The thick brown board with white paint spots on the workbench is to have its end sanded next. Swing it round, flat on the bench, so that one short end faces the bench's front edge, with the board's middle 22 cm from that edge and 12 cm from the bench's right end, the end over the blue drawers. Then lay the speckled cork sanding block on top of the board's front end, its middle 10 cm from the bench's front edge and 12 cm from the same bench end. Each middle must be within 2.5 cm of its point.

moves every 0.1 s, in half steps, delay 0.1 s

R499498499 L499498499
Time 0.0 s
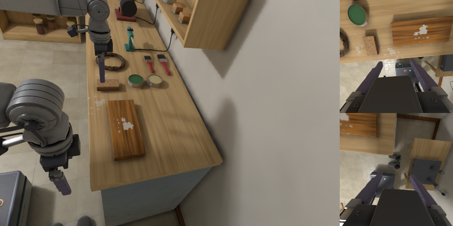C547 R466621296500600500529500404080e441558291 L461621398500600500529500404080e437558391

E493490
E475465
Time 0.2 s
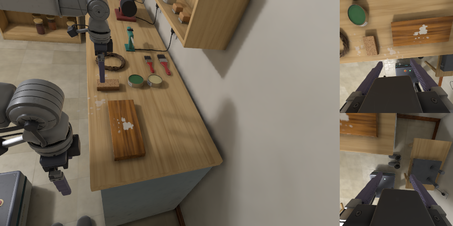C547 R466621296500600500529500404080e441558291 L461621398500600500529500404080e437558391

E451433
E432407
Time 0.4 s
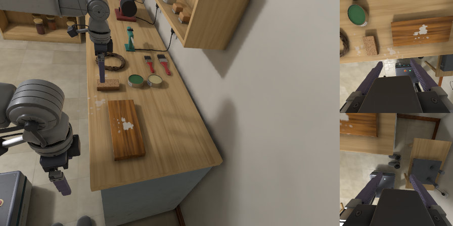C547 R466621296500600500529500404080e441558291 L461621398500600500529500404080e438558391

E426398
E436411
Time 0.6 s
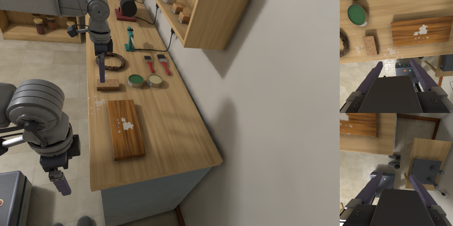C547 R466621296500600500529500404080e441558291 L461621398500600500529500404080e437558391

E458442
hold
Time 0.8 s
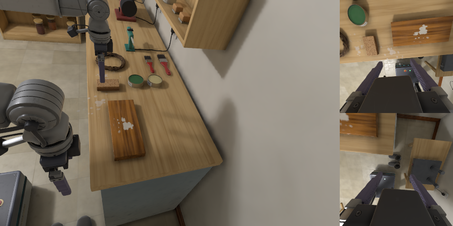C547 R466621296500600500529500404080e441558291 L461621398500600500529500404080e437558391

hold
hold
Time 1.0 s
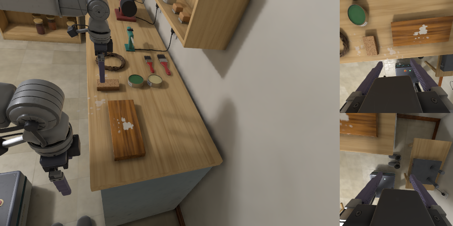C547 R466621296500600500529500404080e441558291 L461621398500600500529500404080e437558391

hold
hold
hold
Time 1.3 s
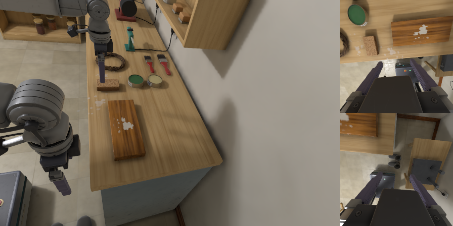C547 R466621296500600500529500404080e441558291 L461621398500600500529500404080e437558391

R498498514502496494484 L512498498502502494484
R499496532505492489468 L526496496503504488468
R497496551507488483500 L538496493505506483500
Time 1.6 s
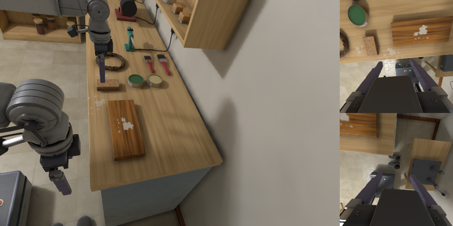C547 R466621297501600500530500405080e440558291 L462621398501600500529500404080e438558390

R501494564507486479460 L547494492505508478460
R500490576509484474465 L559490491507512473460
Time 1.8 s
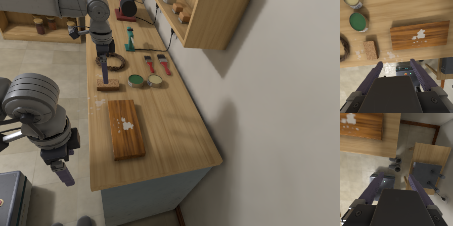C547 R466621302507600503534500406067e437558294 L466621397507600502527500404080e438558389

R500486585512482472460 L566486489506512470460
R500480590515480471467 L569480486505512467460
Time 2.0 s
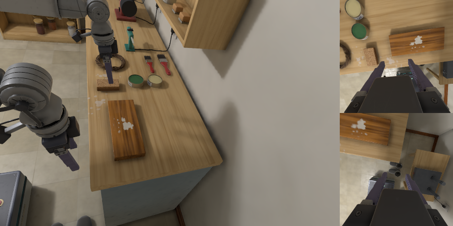C547 R466620310515599506539500408049e433558299 L472620396516599504523500403063e438558387

R501476592517480470460 L571476487505512467460
R500474590517480470500 L571472487505512467460
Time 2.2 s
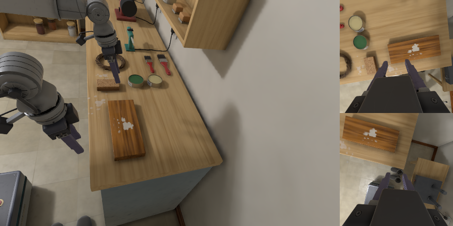C547 R466618319524596512545500411031e427558303 L479618395527596505519500402045e439558386

R500470590517480470500 L573470488506512466464
R500466590518478473500 L570464489504512467500
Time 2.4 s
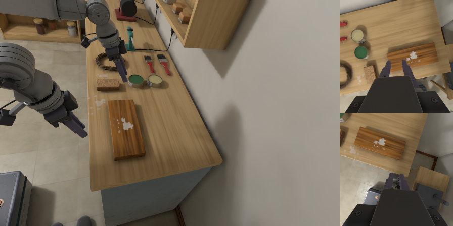C547 R467616328533592520552500414013e423558307 L487616394538593505514500401027e439558384

R500462590520478474500 L568460488504512467500
R500458590522480475500 L570458489502512466500
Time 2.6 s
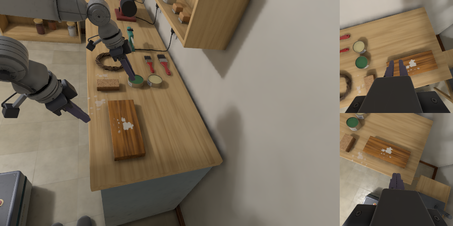C547 R467614335538589526556500417000e419558310 L493614393546589505511500401013e440558383

R500458585521480476500 L566458487501512468500
R500460574518482479500 L559460491501510472500
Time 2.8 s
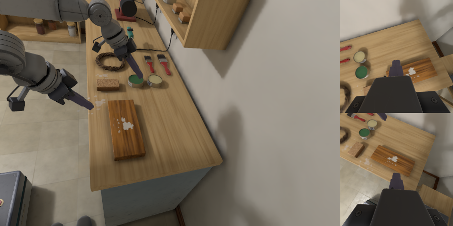C547 R467609347545581537564500423000e416558313 L502609392558581503506500400000e441558383

R501464564516486483500 L550462491501508477500
R499470548514490487500 L536470492499506482500
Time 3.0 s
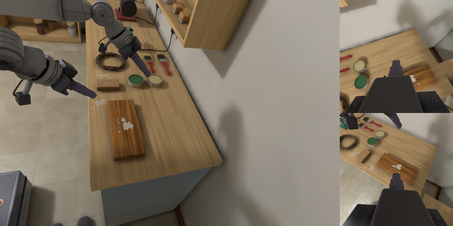C547 R467606353547577544568500427000e415558315 L507606391564576502503500400000e443558384

R499476532510492491500 L525476493499506487500
R499486517 L512486497
